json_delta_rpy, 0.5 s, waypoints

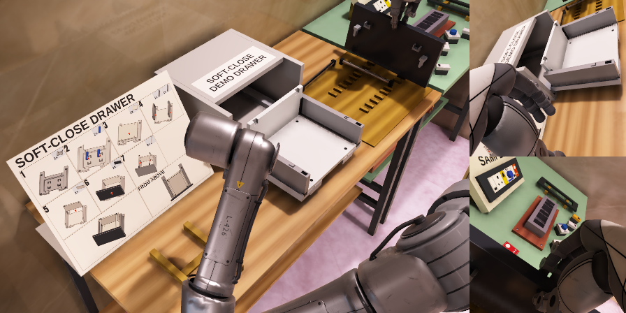R 594 -687 199, 1 0 -100, -4 -100 0, 12, tips 16 37 134, 26 65 135, 7 65 135, -11 46 60. L 504 192 263, 0 0 -100, -56 83 0, 46, tips 13 -20 134, 25 -82 136, 6 -82 135, -11 -82 131. Base. Camera 66 668 976, 47 -52 -71, -74 -67 0

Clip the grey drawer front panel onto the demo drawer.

{"right": {"position": {"x": -74.0, "y": 96.4, "z": 14.6}, "rotation": {"roll": 0.3, "pitch": 0.5, "yaw": -16.1}, "grip": 0.00, "thumb": {"thumb_x": 2.7, "thumb_y": 27.7, "thumb_z": -11.2}, "index": {"index_x": -2.8, "index_y": -13.7, "index_z": -5.1}, "middle": {"middle_x": -1.1, "middle_y": -14.0, "middle_z": -6.5}, "ring": {"ring_x": 0.0, "ring_y": -0.3, "ring_z": 0.4}}, "left": {"position": {"x": -0.7, "y": 0.4, "z": 0.1}, "thumb": {"thumb_x": 0.3, "thumb_y": 0.2, "thumb_z": 0.0}, "index": {"index_x": 0.0, "index_y": -0.4, "index_z": 0.0}, "ring": {"ring_x": 0.0, "ring_y": 0.1, "ring_z": 0.0}}, "base": {"forward": 0.0, "left": 0.1, "turn_left": 0.0}}
